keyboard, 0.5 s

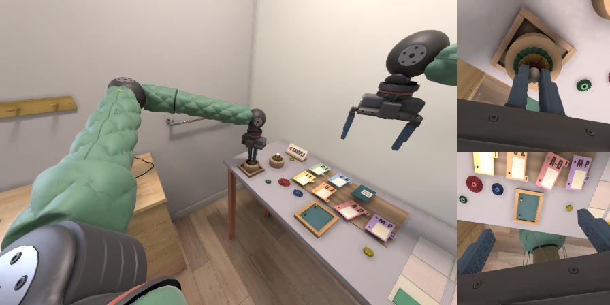R 409 211 397, 0 100 0, 82 0 -57, 110. L 120 448 653, 1 100 0, 82 0 -57, 15. Camera 524, 0 54 84, 100 0 0

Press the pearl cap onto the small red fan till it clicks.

L> r5 z14
